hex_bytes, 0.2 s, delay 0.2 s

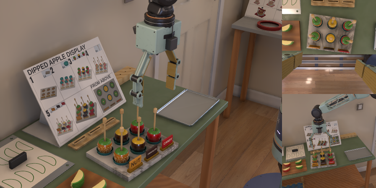R 65 653 1237, -1 100 0, 66 0 75, 150. Base. Camera 918, 1 47 88, 100 -3 0

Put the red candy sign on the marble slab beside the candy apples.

done
